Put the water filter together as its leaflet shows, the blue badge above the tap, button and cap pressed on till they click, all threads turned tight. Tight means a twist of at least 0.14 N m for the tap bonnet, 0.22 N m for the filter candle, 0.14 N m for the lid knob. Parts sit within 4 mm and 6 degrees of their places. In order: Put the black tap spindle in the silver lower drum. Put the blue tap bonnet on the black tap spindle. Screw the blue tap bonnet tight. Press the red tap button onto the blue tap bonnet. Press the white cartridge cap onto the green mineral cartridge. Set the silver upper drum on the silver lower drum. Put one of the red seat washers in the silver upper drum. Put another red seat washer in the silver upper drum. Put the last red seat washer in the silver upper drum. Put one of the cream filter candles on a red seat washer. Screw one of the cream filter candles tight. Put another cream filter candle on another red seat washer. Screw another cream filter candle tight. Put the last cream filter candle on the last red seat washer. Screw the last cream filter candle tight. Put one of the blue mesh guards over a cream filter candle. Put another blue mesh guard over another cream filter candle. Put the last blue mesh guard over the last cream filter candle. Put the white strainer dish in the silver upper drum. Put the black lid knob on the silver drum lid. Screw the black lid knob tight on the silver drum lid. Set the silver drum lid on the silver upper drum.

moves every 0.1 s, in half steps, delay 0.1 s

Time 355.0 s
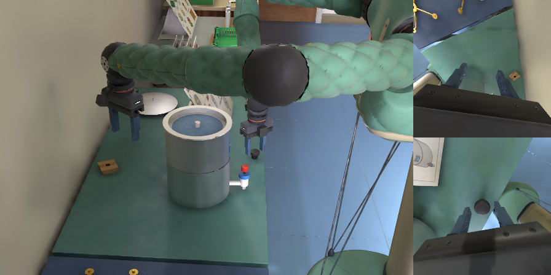C532 R545759649500600500586500551051e545636755 L446683551500600500422500563066e535597465

hold
hold
R502500501
R502510501e502516499
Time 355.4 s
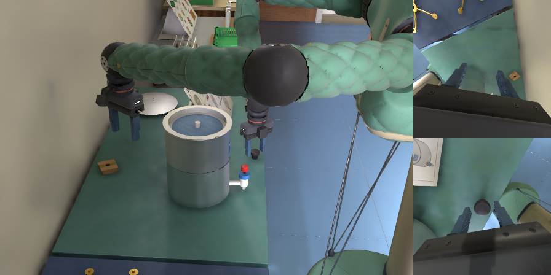C532 R545760649500600500586500552051e545637755 L446683551500600500422500563066e535597465

R502518501e503528497
R502512501e504524499
hold
hold
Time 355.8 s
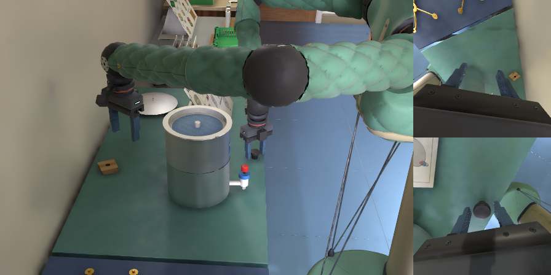C532 R545763649500600500586500551051e546641756 L446683551500600500422500563066e535597465

hold
R502498501502500499460
R502498501502500499460
R502498499501500502460
R502498499499500502463
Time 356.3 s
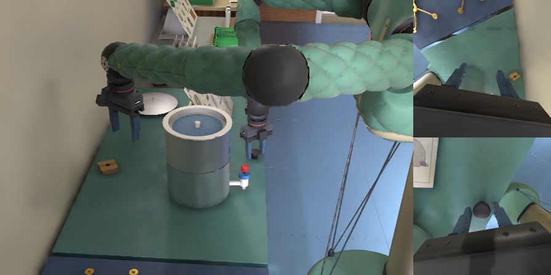C532 R545763649500600501586499551048e546641756 L446683551500600500422500563066e535597465

hold
hold
hold
hold
R497464505500496500500e517502516
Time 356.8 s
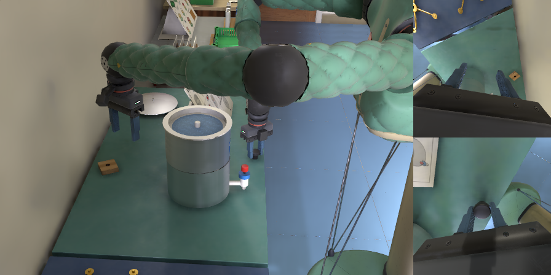C532 R545763649499600500586500551034e546642756 L446683551500600500422500563066e535597465

R490428509500490500500e542506542
R475406527500474500500e547476553
R459400544499454498500
R443398555499440498500
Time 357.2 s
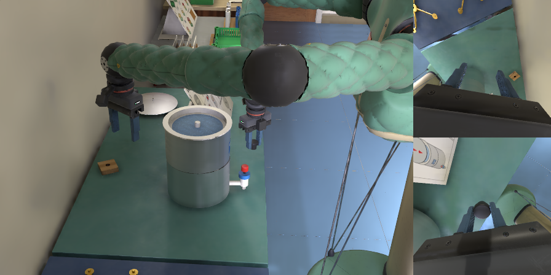C532 R543753650500600500583500556034e554640764 L446683551500600500422500563066e535597464

R440406558502434499500
R437410561502432499500e534416529
R435408561500430500500e537422526
R437408561500430500500
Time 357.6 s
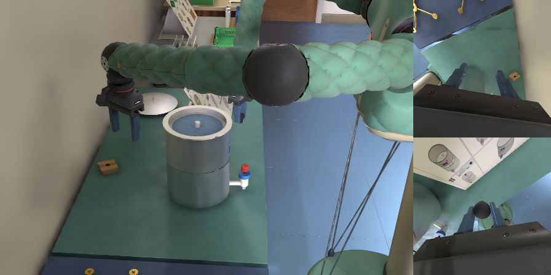C532 R529730664500600500544500590034e563621773 L446683551500600500422500563066e535597465

R437408561500430500500
R434408564500430500500
R433410562502430499500e527460513
R429412563502428499500e519464507
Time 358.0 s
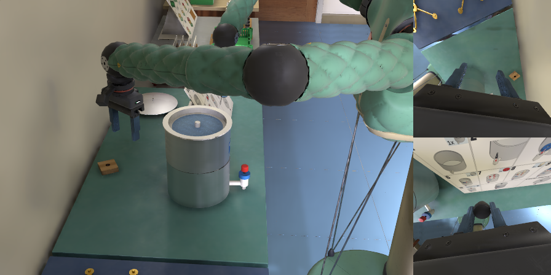C532 R514711677500600500493500600034e574609780 L446683551500600500422500563066e535597465

R427418562500428500500e514474504
R422428566500424500500e506480500
R415438572500420500500
R415458572500418500500
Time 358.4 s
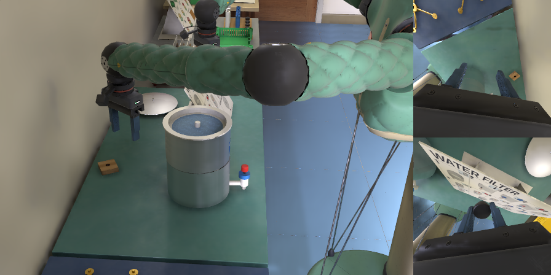C532 R498694692500600500442500582034e580602782 L446683551500600500422500563066e535597465

R416478574500418500500
R418508575501418502500e468512483
R420534572501416502500e460516479
R425556571501418502500
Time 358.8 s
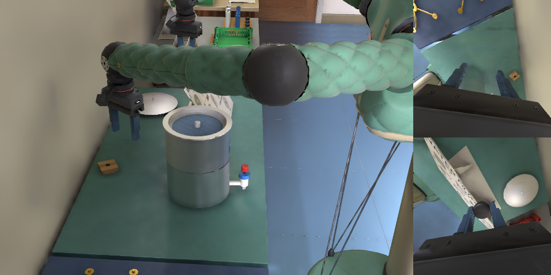C532 R479689708501600499406501534034e579603782 L446683551500600500422500563066e535597465

R433570568501420502500
R437582567501422502500
R441588566501422502500
R444590563501424502500e446548466
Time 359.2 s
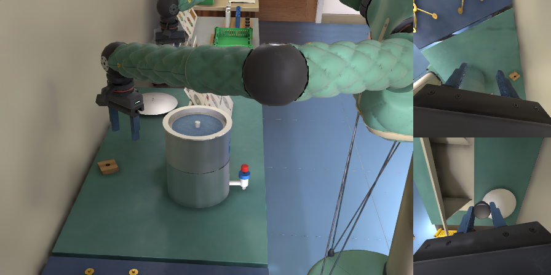C532 R464704723501600499403501475034e572611779 L446683551500600500422500563066e535597464

R444594565501424502500
R446594564501424502500
R450594561501426502500
R451594559501428502500
